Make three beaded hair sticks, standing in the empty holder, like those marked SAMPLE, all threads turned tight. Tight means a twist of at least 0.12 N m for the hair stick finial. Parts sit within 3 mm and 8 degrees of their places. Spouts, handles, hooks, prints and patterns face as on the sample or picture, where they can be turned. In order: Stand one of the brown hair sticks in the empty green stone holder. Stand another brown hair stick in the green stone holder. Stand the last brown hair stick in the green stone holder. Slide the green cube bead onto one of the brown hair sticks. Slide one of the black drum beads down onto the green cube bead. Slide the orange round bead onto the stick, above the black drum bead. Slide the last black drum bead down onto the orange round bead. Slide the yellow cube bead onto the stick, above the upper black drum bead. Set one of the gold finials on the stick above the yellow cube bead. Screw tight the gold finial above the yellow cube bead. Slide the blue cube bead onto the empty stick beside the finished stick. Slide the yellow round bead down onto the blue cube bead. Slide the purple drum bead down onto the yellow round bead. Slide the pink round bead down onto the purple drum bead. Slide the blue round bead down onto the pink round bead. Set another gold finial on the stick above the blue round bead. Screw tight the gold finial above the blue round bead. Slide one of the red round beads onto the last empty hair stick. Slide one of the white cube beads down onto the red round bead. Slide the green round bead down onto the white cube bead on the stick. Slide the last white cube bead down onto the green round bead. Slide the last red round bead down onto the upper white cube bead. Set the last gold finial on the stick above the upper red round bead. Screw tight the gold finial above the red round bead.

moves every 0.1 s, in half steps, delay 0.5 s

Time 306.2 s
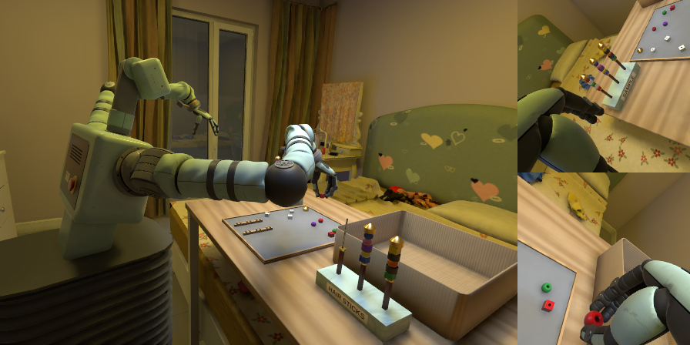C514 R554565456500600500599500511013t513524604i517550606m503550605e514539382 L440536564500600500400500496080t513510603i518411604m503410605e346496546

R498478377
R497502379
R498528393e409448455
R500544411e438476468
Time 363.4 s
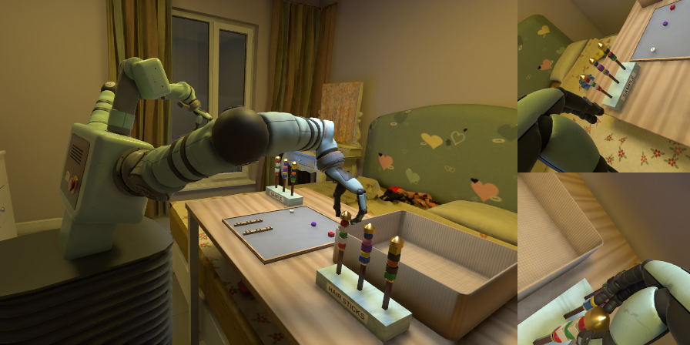C514 R555562399499600500573500431030t513518604i518561605m503561605e492514357 L441536564500600500400500496080t513510603i518411604m503410605e346496546

R498496499503388499500
R498496499503388499500
R498494499503394499500t500503500i500497500m500498500
R499494502501432498500t500505500i500495500m500495500
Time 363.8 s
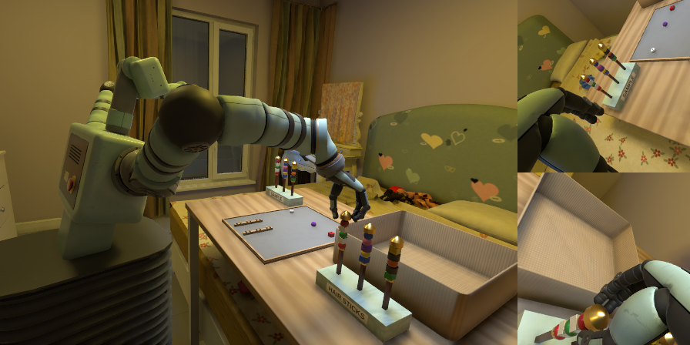C514 R554561399498600499599502511030t513518604i518561605m503561605e476508348 L440535564500600500400500496080t513510603i518411604m503410605e346496546

R498494504501476498500i500495500
Rt499504500i500494500m500495500
Rt499499500i500495500m500495500
R496496498t500503499i500497499m501500500
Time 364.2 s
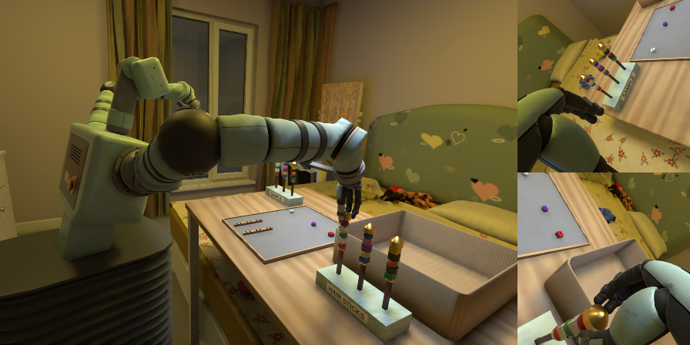C514 R554561398499600500558501582030t513518604i518561605m503561605e477516344 L440535564500600500400500496080t513510603i518411604m503410605e346496546

Rt501508498i500496498m500500499
Rt502512497i500496498m500500499
R498496499500508500500i500494498m500498499
R496498498500548500500i499493498
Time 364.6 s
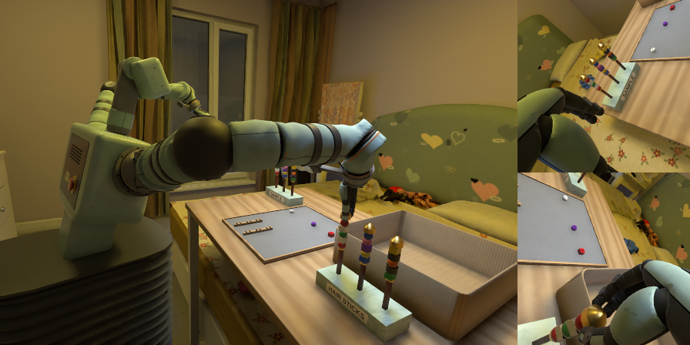C514 R554561399500600500540500592021t513522605i518556606m503555605e481518346 L440535564500600500400500496080t513510603i518411604m503410605e346496546

R496498498497592501500i499492498e464476487
R496496498498610499500
R497496501501612498500
R499496502500610500500t502510498
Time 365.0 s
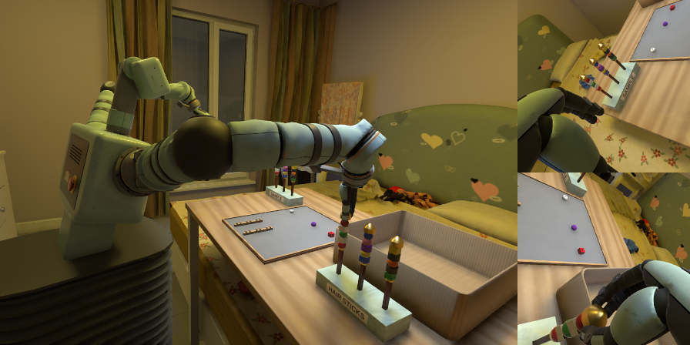C514 R554561399500600500541500591019t513524604i518556605m503555605e481518346 L440536564500600500400500496080t513510603i518411604m503410605e346496546

R502496501498612499500
R501496498499614497500e554502535
R498496499499614497500
R496496498498614499500
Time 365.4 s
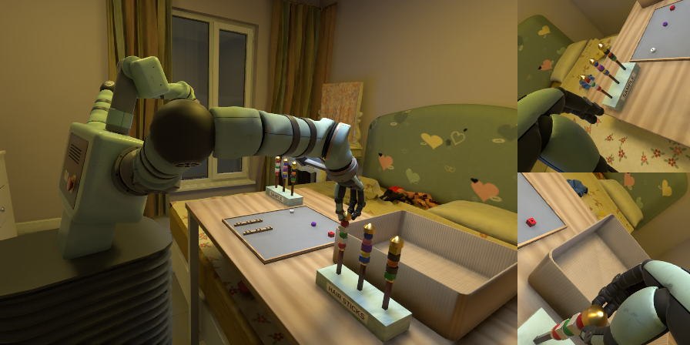C514 R554561398499600500589501546019t513524604i518555605m503554604e474513344 L440535564500600500400500496080t513510603i518411604m503410605e346496546

R497496496498606499500t501507498i500494498
R499496497498562499500t500502500i500498500m500499500
R498498499498520499500t500499500i500501500m500501500
Ri500502500m500502500
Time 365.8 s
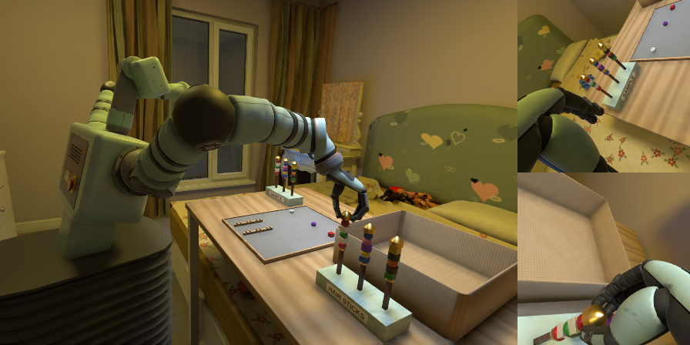C514 R554561399499600501593501463019t513524604i518555605m503554605e480507350 L440536564500600500400500496080t513510603i518411604m503410605e346496546

Rt501499500i500502500m500502500
Rt501498500i500503500m500503500
Rt500496500i500503500m500503500
Rm500503500
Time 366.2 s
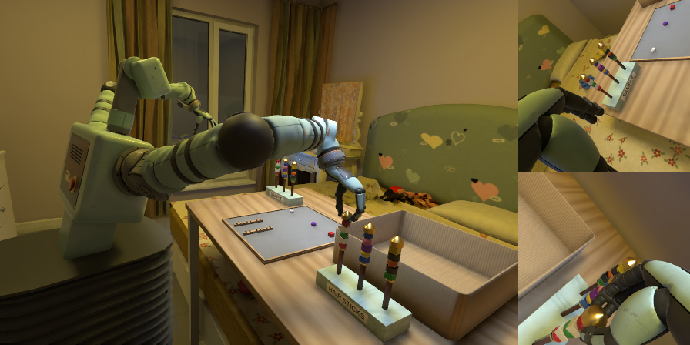C514 R555561398500600500555500417020t512523604i518556605m503555605e495516358 L441536564500600500400500496080t513510603i518411604m503410605e346496546

hold
Rm500502500
hold
Ri500501500
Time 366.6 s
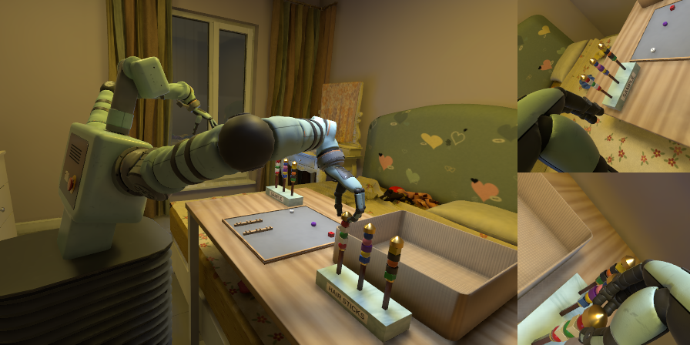C514 R554561398501600500555500416025t513521604i518559605m503558605e495517358 L440535564500600500400500496080t513510603i518411604m503410605e346496546

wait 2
R496496498501454503500
R496496498501406503500e429444464
R497494496503390499500
R497494496503388499500
R498494499503386499500
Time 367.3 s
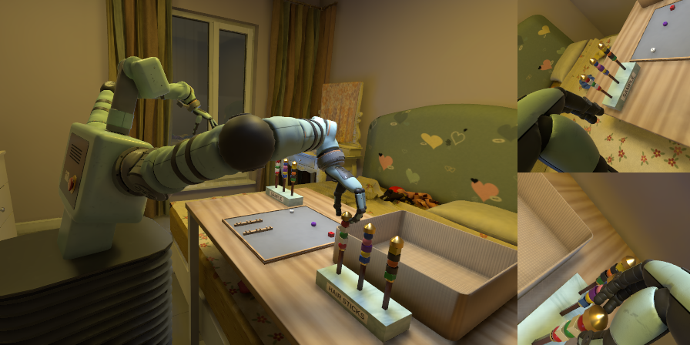C514 R554561398500600500555500416030t512518604i518561605m503561605e495517358 L440536564500600500400500496080t513510603i518411604m503410605e346496546

R500496500503386499500e465520466
R501496498503386499500
R499496497503388499500
R498496499503388499500
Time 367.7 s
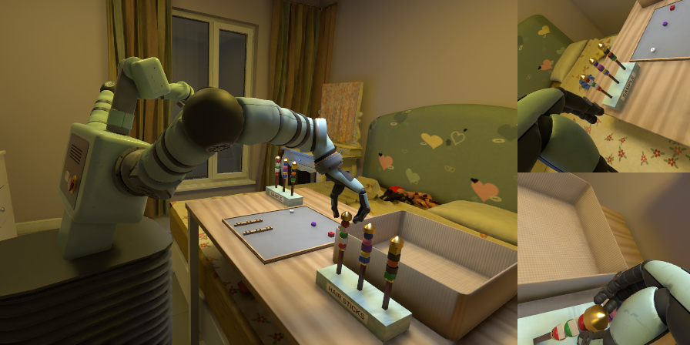C514 R554561398499600500595501468031t512518604i518561605m503561605e483508352 L440535564500600500400500496080t513510603i518411604m503410605e346496546

R499496502503394499500t500503500i500497500m500498500
R499494502501434498500t500505500i500495500m500496500
R497494501501478498500i500495500
Rt500505500i500495500m500496500
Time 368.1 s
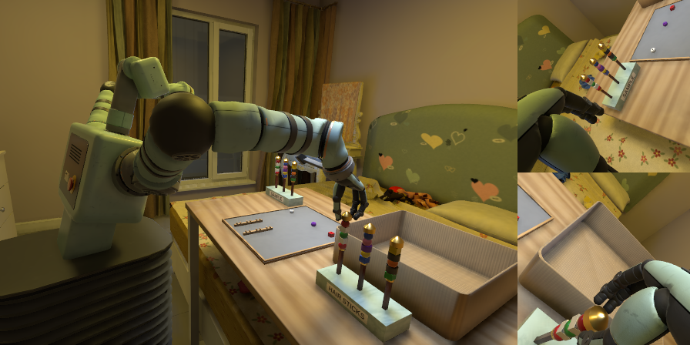C514 R554561398499600500586501551031t512518604i518561605m503561605e474511345 L440535564500600500400500496080t513510603i518411604m503410605e346496546

R496496500500500500500t500504500i500495500m500496500
R496496498t500499500i500499500m500496501
R498496499t501502499i499497499m500501500
Rt501507498i499495498m500500499
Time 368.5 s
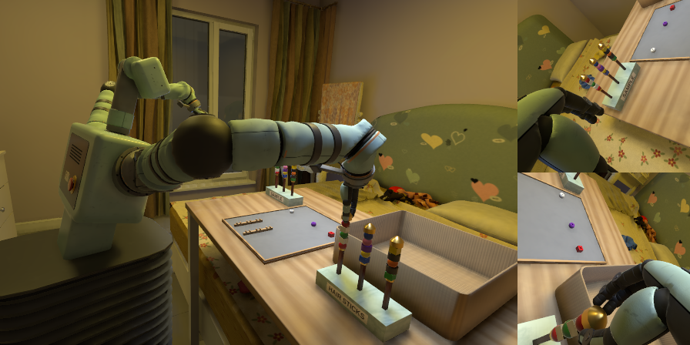C514 R554561398499600500541500591024t512521604i518558605m503558605e481517346 L441536564500600500400500496080t513510603i518411604m503410605e346496546

Rt501512497i499493498m500499499
Rt501512497i500493498m500498499
R496496498500508500500
R498498499498548499500i500492498
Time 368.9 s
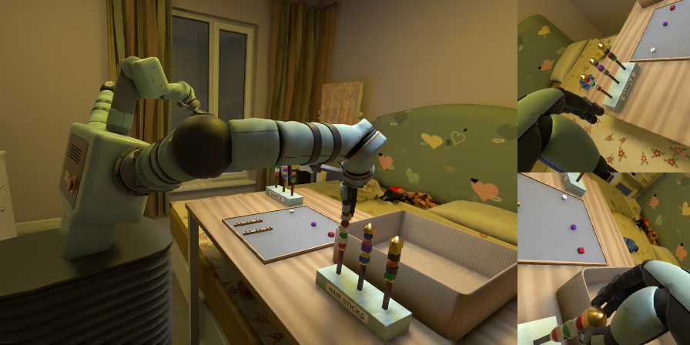C514 R554561398499600500541500591021t512521605i518556606m503555606e481517346 L440535564500600500400500496080t513510603i518411604m503410605e346496546

R498498499498590499500e465476490
R496496500500608500500
R497496501500612500500
R499496502498612499500e508464526
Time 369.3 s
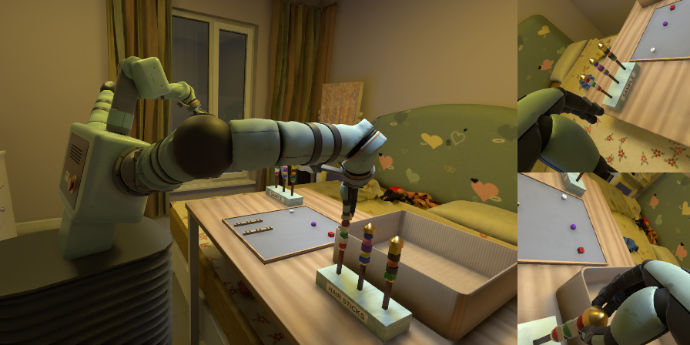C514 R554561398499600500542500591019t512524604i518555605m503555605e481517346 L440535564500600500400500496080t513510603i518411604m503410605e346496546

R500496500498612499500
R501496498501614498500
R499496497499614497500
R497496496498614499500
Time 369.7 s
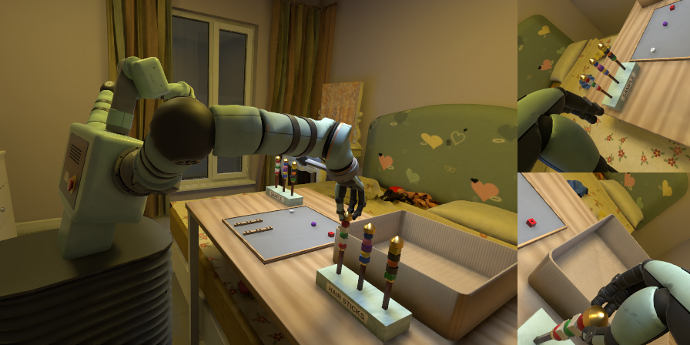C514 R554561398498600500589501545019t511524604i518555605m503555605e474512345 L440535564500600500400500496080t513510603i518411604m503410605e346496546

R497496496498606499500t503508498i499495498
R499496497498564499500t501503500i500498500m500499500
Rt500499500i500501500m500501500
R495496497500504500500t500499500i500501500m500502500
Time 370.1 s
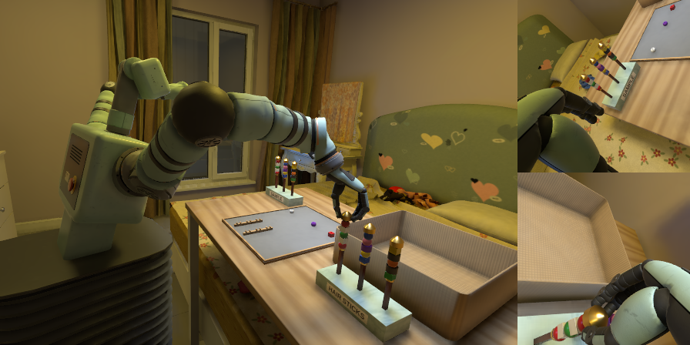C514 R554561399499600501593501462019t511524604i518555605m503555605e479506351 L440536564500600500400500496080t513510603i518411604m503410605e346497547

Rt500498500i500502500m500502500
Rt500498500i500502500m500503500
Rt500497500i500503500m500503500
Rt501497500i500504500
